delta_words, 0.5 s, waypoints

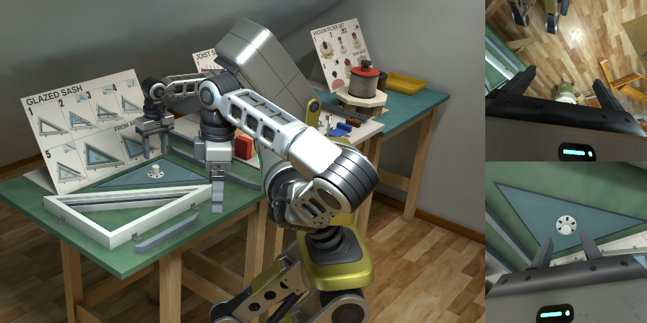R -225 821 1668, 0 100 0, -76 0 -65, 52. L -21 587 1030, 0 100 0, 8 0 -100, 110. Base. Camera 906, 2 45 89, 100 -6 0

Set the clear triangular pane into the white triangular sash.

R left 1 down 59 tipaway 0 L right 0
